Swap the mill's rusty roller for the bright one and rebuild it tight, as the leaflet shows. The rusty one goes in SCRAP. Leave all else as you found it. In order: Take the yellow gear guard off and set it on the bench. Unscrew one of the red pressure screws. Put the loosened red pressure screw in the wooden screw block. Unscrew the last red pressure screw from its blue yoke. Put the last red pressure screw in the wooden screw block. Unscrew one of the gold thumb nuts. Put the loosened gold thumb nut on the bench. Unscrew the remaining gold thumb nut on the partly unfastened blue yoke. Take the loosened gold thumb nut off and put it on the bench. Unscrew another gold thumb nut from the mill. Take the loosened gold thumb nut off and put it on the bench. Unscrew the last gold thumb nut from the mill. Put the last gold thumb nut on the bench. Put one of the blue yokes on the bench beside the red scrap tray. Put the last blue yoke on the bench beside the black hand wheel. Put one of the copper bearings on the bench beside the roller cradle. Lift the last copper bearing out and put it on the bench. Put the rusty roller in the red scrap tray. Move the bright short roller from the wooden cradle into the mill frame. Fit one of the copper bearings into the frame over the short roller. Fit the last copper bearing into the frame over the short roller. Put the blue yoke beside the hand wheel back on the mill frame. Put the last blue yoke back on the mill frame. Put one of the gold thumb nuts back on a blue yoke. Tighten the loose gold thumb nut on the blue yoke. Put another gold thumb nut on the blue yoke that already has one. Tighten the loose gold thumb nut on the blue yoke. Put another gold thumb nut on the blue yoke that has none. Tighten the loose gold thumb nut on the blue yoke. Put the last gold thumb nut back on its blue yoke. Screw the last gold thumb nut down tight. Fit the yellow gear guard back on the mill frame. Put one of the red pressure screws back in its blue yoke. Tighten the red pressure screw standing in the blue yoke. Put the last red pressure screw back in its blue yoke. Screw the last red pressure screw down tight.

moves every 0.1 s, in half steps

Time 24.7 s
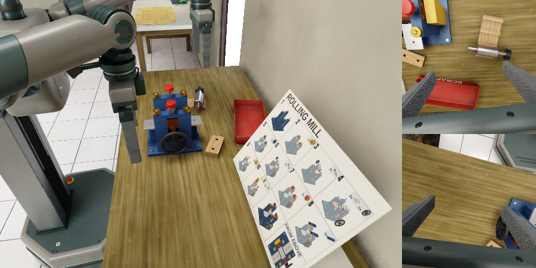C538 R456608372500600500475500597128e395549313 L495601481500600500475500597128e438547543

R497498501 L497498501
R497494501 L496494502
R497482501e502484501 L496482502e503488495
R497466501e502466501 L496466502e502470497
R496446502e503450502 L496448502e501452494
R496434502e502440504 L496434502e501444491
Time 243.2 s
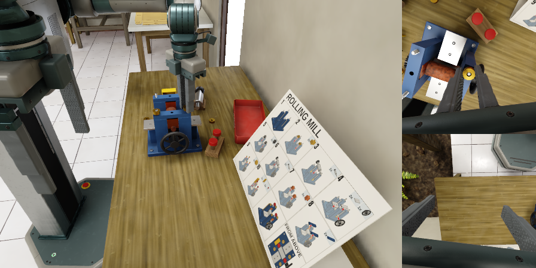C538 R442579327500600500501500600128e367519286 L485618424500600500571500430022e477554509

L497498501500352500500
Re503500502 L497498501500352500500e500496496
L499498502500352500500
L499498502500352500500
L499498502500352500500
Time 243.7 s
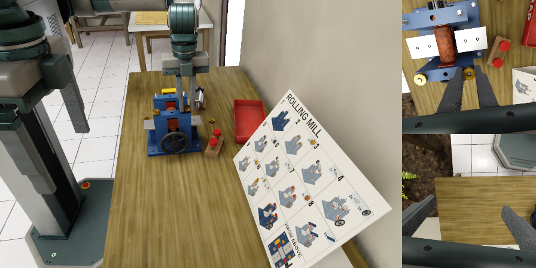C538 R442579327500600500501500600128e367519286 L485618424500600500597500526022e477553508

L499498502500352500500e500498496
L499498502500352500500
L499498502500352500500
Re502500501 L499496502500352500500e500494496
L499496502500352500500
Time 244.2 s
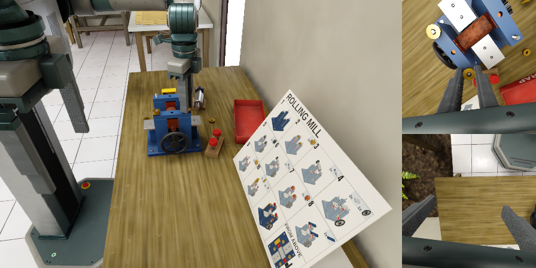C538 R442579327500600500501500600128e367519286 L485618424500600500526500597022e477553509

L499494502500352500500
L499494502500352500500
L499492502500352500500e499488497
L499492502500360500500
L498492503500398500500
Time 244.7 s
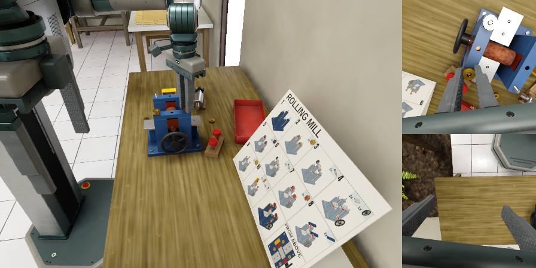C538 R442579327500600500501500600128e367519287 L485618423500600500430500572022e477552508

L498492503500442500500
hold
hold
hold
hold
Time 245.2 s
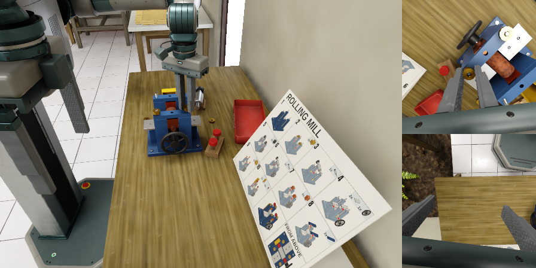C538 R442579327500600500501500600128e367519287 L485618423500600500415500552022e477551509

L498494503500542500510
L498496503500584500509
L498498503500618500500
L497504501502628501500
L497504501500632500500e500502496
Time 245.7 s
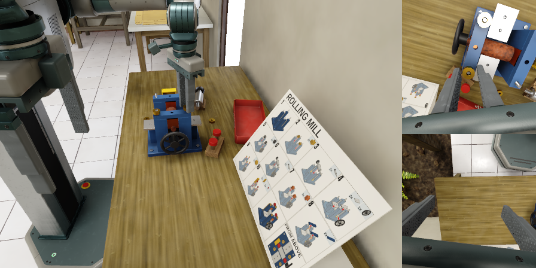C538 R441579327500600500501500600128e367519287 L485617424500600500445500584031e477552509

L497502501500632500500
L498498503500632500500
L498498503500632500500
L498498503500632500500
L497498501500632500500
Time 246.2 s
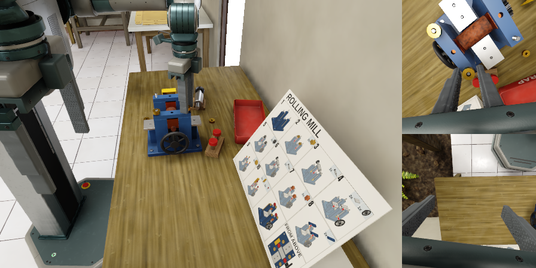C538 R442579327500600500501500600128e367519286 L485618424500600500543500590031e477553509

L497498501500632500500e500504496
L497498501500632500500
L499498502498634499500
L499500502498634499500
Re502500501 L498498503498632499500e499500497
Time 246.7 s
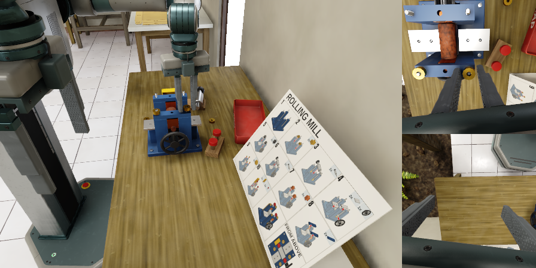C538 R442579327500600500501500600128e367519286 L485618424500600500598500519031e477554508

L498498503501628498500
L496498502501606498500
L497498501500580500500
L497498501500548500500
hold
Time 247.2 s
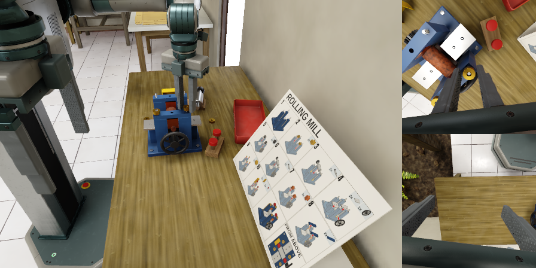C538 R442579327500600500501500600128e367519286 L485618424500600500588500453031e477554508

hold
L498498503500502500481
hold
hold
hold
L499498502500492500500
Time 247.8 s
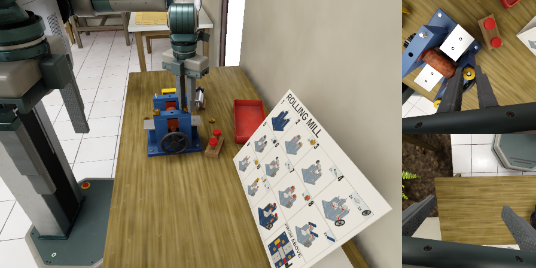C538 R442579327500600500501500600128e367519286 L485618424500600500585500448022e477554508

L499498502500454500500
L499498502500408500500e500498496
L499498502500374500500
L499498502500360500500
Re502500501 L498498503500356500500e499496497
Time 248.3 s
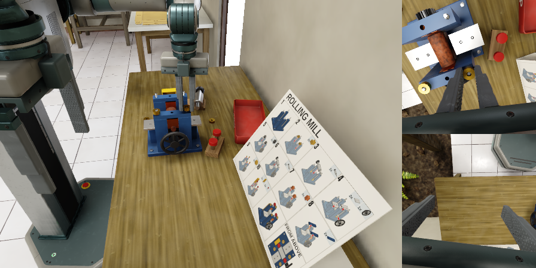C538 R442579327500600500501500600128e367518286 L485618424500600500600500504022e477554508

L498498503500354500500
L498496503500354500500
L497496501500354500500
L497494501500354500500e499492497
L497494501500354500500
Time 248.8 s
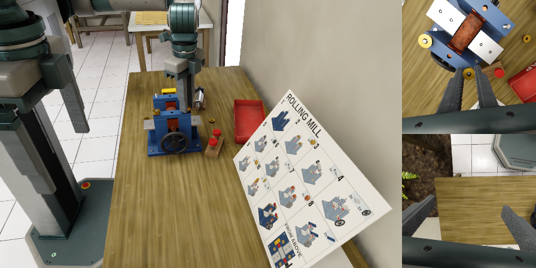C538 R442579327500600500501500600128e367518287 L485618424500600500557500582022e477553508

L499494502500354500500
L498492503500362500500
L498496503500400500500
L498498503500444500500
L497498501
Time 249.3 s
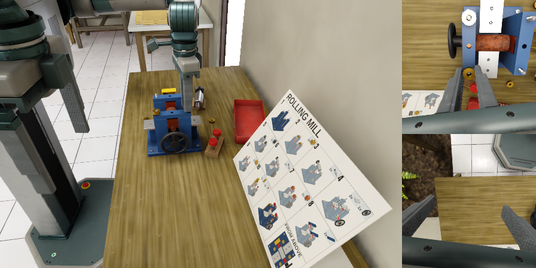C538 R442579327500600500501500600128e367519287 L485617424500600500470500595022e477552508

hold
hold
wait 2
L498490503
L498482503
L498474503
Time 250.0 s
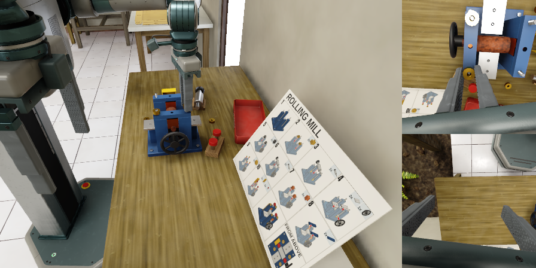C538 R442579327500600500501500600128e367519287 L485616424499600500465500594022e477551508

L499468502
L499456502
L503450506
L523474525500504500500
L548514548500508500500
